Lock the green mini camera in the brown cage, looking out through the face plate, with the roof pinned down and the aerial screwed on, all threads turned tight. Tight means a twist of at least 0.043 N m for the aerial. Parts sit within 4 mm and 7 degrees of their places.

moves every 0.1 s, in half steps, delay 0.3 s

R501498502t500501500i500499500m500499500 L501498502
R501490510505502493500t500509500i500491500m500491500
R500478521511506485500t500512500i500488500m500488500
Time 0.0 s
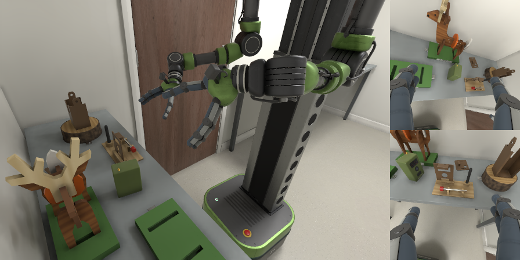C531 R465591441442561447426488567126t500425646i512574647m488574647e566532499 L498554355423562485452458577126t500575645i512426647m488426647e616532405

R497464537523512475500t500511499i500489499m500489499
R498450552531518465500t500510499i500490499m500490499
R495442562537522460500t500506500i500499500m500499500
R495438568538524459500t500511501i500492501m500492501
R497446561534522466500t500504500i500495500m500495500
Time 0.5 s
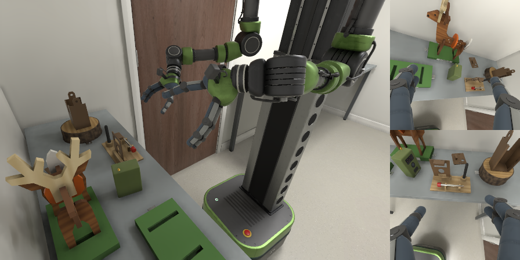C531 R465587445447572455428490569105t500438646i512560647m488560647e566532499 L498554355423562485452458577126t500575645i512426647m488426647e615532405

R499458548526518475500t500503500i500496500m500496500
R499472530517512486500t500504500i500497500m500497500
Rt500517499i500488500m500488500
R502494506503502497500t500501500i500499500m500499500
Rt500494500
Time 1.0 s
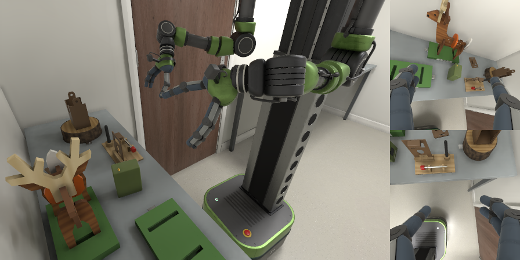C531 R464576459464592484438489578088t500448646i512553647m488553647e558532497 L497554355423562485452458577126t500575645i512426647m488426647e615532405

hold
hold
hold
B501501501
B508504507
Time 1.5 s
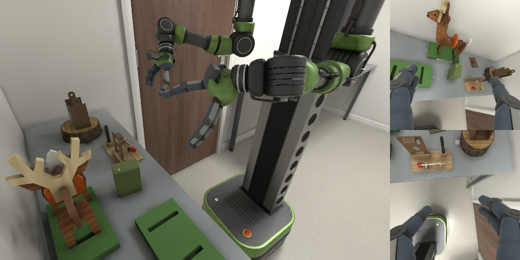C531 R464575460465592485438489578087t500447646i512551647m488551647e557532497 L498554355423562485452458577126t500575645i512426647m488426647e616532405

B519510517
L500502494 B531516527
B540522536
B546526542
B549528545
B549528544
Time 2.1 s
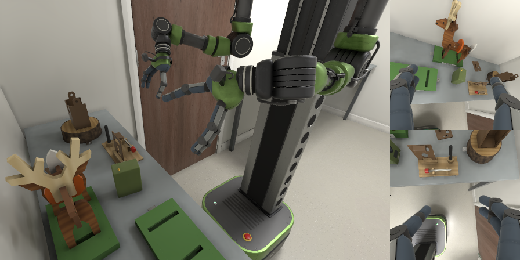C531 R461575447465592483435489575087t500447646i512552647m488552647e552532487 L500553344423561481448459575126t500575645i512426647m488426647e614532398

B545526541
B537521534
B527515526
B516508515
hold
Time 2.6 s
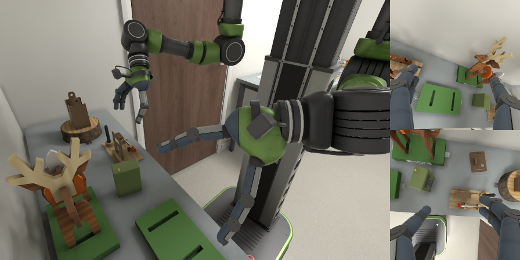C531 R452575390469593478423489562087t500447646i512552647m488552647e535532446 L508555295428562468436458564126t500575645i512426647m488426647e613532370

hold
hold
hold
hold
hold
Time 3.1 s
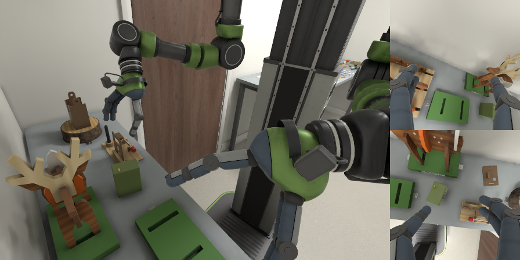C531 R453575381470592477420489559087t500447646i512552647m488552647e533532441 L512554288429562465434458562126t500575645i512426647m488426647e613532367

hold
hold
hold
hold
hold
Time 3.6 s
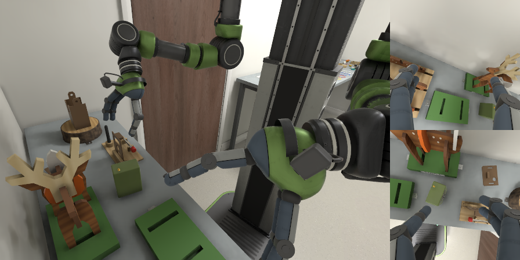C531 R452575380470592477420489559087t500447646i512552647m488552647e532532440 L512554287429562466433458562126t500575645i512426647m488426647e613532366

hold
R507512486500510494500
R513528475501522492500
R523548459501536486500
R528560450501544483500
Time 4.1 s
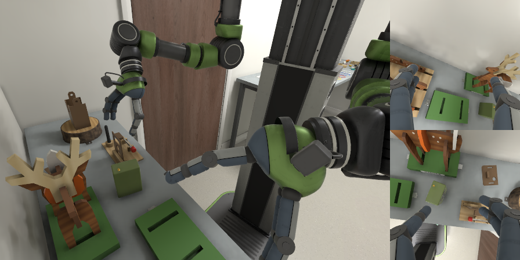C531 R452575380470592477420489560087t500447646i512552647m488552647e532532440 L512554288429562465433458562126t500575645i512426647m488426647e613532366

R530562445503548482500
R525558449503546485500
R520546462502538487500
R515532474502528490500
R510516487
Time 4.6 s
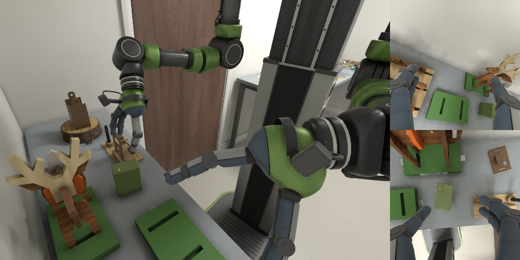C531 R457585371475596486438495578087t500447646i512552647m488552647e532532441 L512554287429562465433458562126t500575645i512426647m488426647e613532366

hold
hold
hold
hold
hold
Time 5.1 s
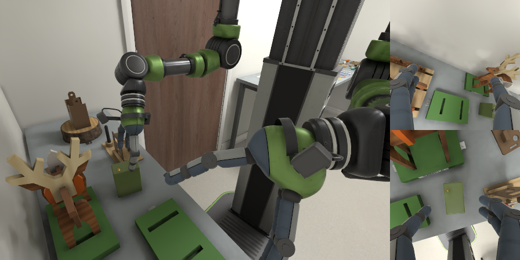C531 R459593365479598492454497589087t500447646i512552647m488552647e530532440 L512554287429562465433458562126t500575645i512426647m488426647e613532366

R500498503
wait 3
R499520498500502500500t500503500i500497500m500497500
R493542495t500504500i500496500m500496500
R492554494t500504500i500496500m500496500
R490552495t500504500i500496500m500496500
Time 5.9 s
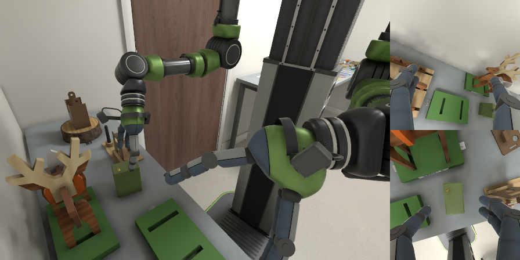C531 R459592366479597492454498589087t500447646i512552647m488552647e530532440 L512554287429562465433458562126t500575645i512426647m488426647e613532366

R492546497t500504500i500496500m500496500
R495538497t500504500i500495500m500495500
R496524498t500504500i500495500m500495500
R500512500t500504500i500495500m500495500
Rt500504500i500495500m500495500
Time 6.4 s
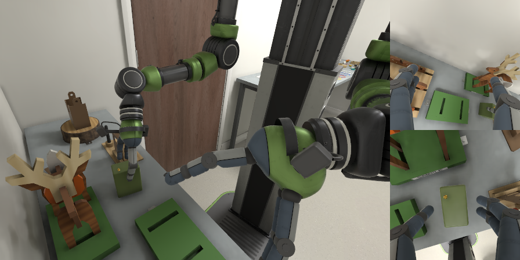C531 R457603364479598492455498589076t500452646i512546647m488546647e528532437 L512554287429562465433458562126t500575645i512426647m488426647e613532366

Rt500505500i500495500m500495500
Rt500505500i500495500m500495500
Rt500505500i500495500m500495500
Rt500505500i500495500m500495500
Rt500505500i500495500m500495500
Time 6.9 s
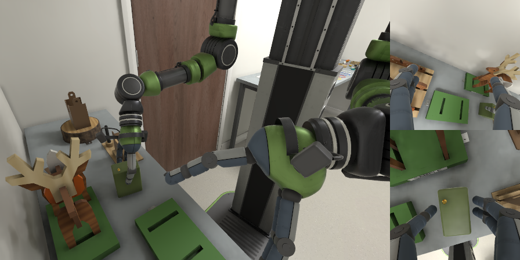C531 R457606364479597492455498589062t500459646i512538647m488538647e526532437 L512554287429562465433458562126t500575645i512426647m488426647e613532366

Rt500505500i500495500m500495500
Rt500506500i500495500m500495500
Rt500506500i500494500m500494500
Rt500506500i500494500m500494500
Rt500505499i500496499m500496499
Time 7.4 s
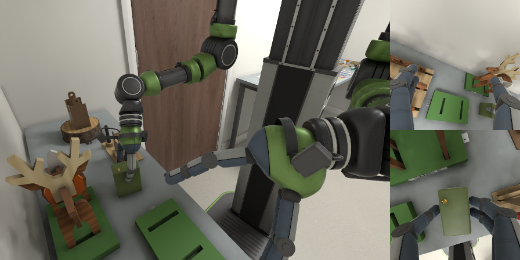C531 R457606364479597492455498589047t500467646i512531647m488531647e526532437 L512554287429562465433458562126t500575645i512426647m488426647e613532366

Rt500516495i500488497m500488497
Rt500525490i500481494m500481494
R500494503t500527489i500479493m500479493
R495478510496506501500t500527490i500477493m500477493
R486458517493514501500
R468442536483528502500
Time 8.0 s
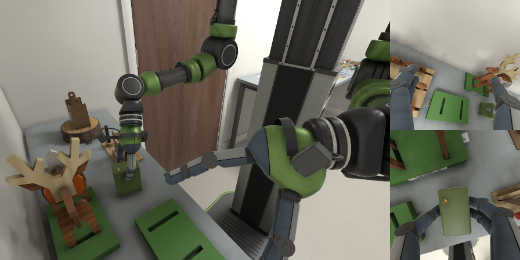C531 R457606364479597492455498589040t500471645i512529647m488529647e526532437 L512554287429562465433458562126t500575645i512426647m488426647e613532366

R446432554476544502500
R434428567471554504500
R431426573470558505500
R432428574470558505500
R434428573471556506500
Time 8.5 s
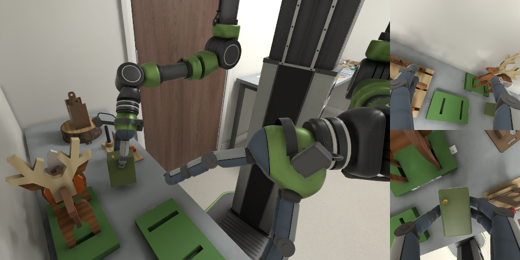C531 R451598369477596487469505595039t500472645i512529647m488529647e531532440 L512554287429562465433458562126t500575645i512426647m488426647e613532366

R432428572475554508500
R434428573478552508500
R434430573482550507500
R433430576485548507500
R433432576488544505500
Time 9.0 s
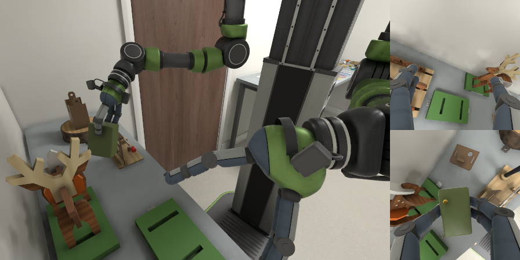C531 R434580387464591478515529595039t500472645i512529647m488529647e539532442 L512554287429562465433458562126t500575645i512426647m488426647e613532366

R432434577494542502500
R429436577499538498500
R428438578505536493500
R426442580509532489500
R425446581514530483500
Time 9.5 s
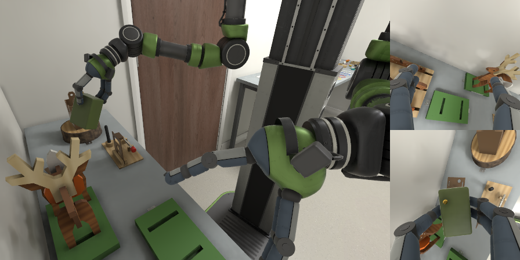C531 R420566402455587482542538582039t500472645i512529647m488529647e537532440 L512554287429562465433458562126t500575645i512426647m488426647e613532366

R422452584519526479500
R420458585522524473500
R420468582522522468500
R426480577522518465500
R443494557519514470500
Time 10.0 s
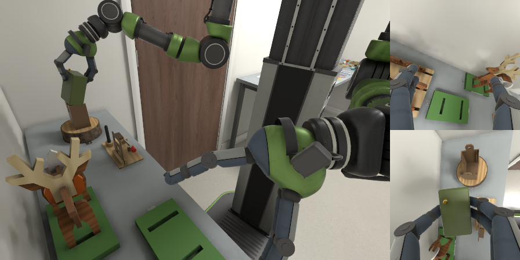C531 R403555421461592500565527571039t500472645i512529647m488529647e518532438 L512554287429562465433458562126t500575645i512426647m488426647e613532366

R463506540513508478500
R484508519506504489500
R497502508
hold
Rt500525491i500476492m500476492
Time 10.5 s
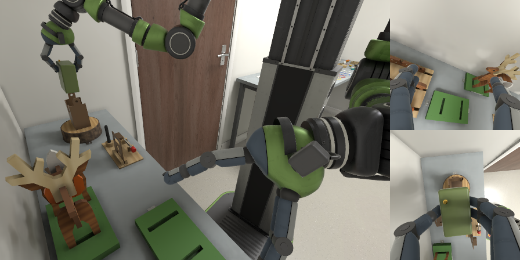C531 R388552436485597517577500564039t500472645i512529647m488529647e492525439 L511554288429562465433459562126t500575645i512426647m488426647e613532366

hold
hold
hold
R504496499
hold
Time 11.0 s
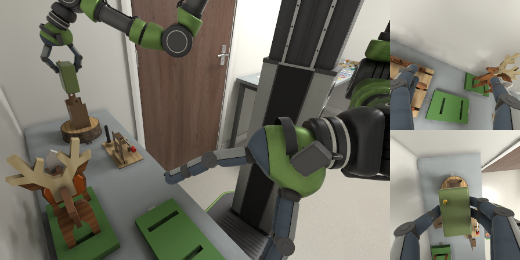C531 R387553437487597519577498564039t500472645i512529647m488529647e490524439 L512554288429562465433458562126t500575645i512426647m488426647e613532367

R506496498
hold
hold
R503496500
hold
R497502508502502499500
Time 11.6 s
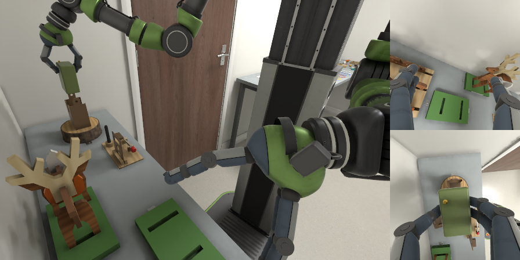C531 R387553437487597519577498564039t500472645i512529647m488529647e491524439 L512554288429562465433458562126t500575645i512426647m488426647e613532366

R486514520503504500500
R478526527504504502500
R480534525
R486536517
R495536510
R501538504
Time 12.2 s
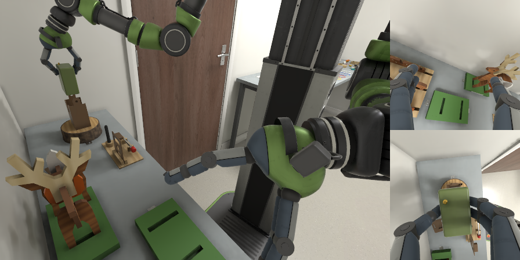C531 R384556440487597520578497562039t500472645i512529647m488529647e489523439 L512554288429562465433458562126t500575645i512426647m488426647e613532366

R504542502
R506550500
R503560500
R503568500
R503574500501500502500
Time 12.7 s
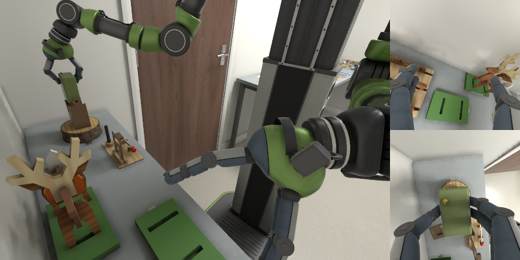C531 R383566442487597521578497562039t500472645i512528647m488528647e489523440 L512554288429562465433458562126t500575645i512426647m488426647e613532366

R503576500
R503574500
R503562500
R503544500
R503530500
